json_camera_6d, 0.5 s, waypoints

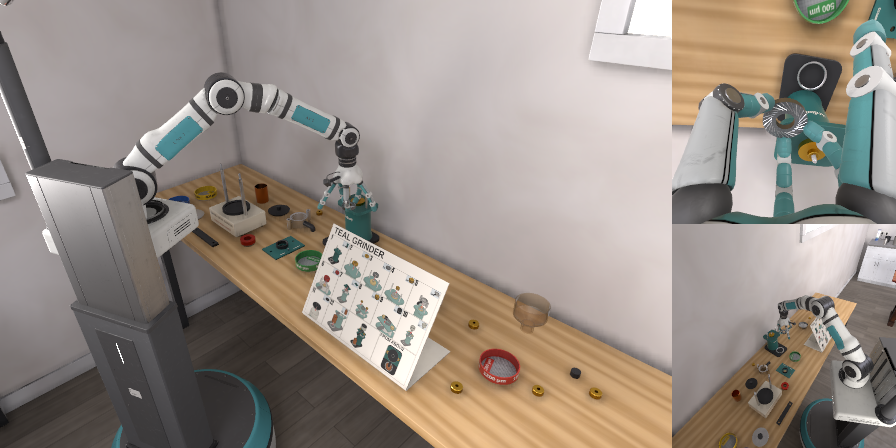R 46 -71 1626, 5 86 51, 16 -51 84, 45, tips 0 -30 146, 97 -31 142, 19 25 146, -17 24 146, -90 -29 145. Base. Camera 983, -4 -86 -51
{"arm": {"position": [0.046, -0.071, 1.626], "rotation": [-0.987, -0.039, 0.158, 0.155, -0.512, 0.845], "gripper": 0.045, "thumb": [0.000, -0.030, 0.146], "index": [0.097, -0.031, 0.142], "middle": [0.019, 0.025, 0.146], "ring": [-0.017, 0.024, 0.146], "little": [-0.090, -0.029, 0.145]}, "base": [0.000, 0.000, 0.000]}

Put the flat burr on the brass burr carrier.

{"arm": {"position": [0.067, -0.130, 1.694], "rotation": [-0.927, -0.161, 0.340, 0.374, -0.485, 0.790], "gripper": 0.030, "thumb": [0.000, -0.018, 0.141], "index": [0.096, -0.031, 0.142], "middle": [0.011, 0.015, 0.142], "ring": [-0.011, 0.016, 0.142], "little": [-0.089, -0.029, 0.145]}, "base": [0.000, 0.000, 0.000]}
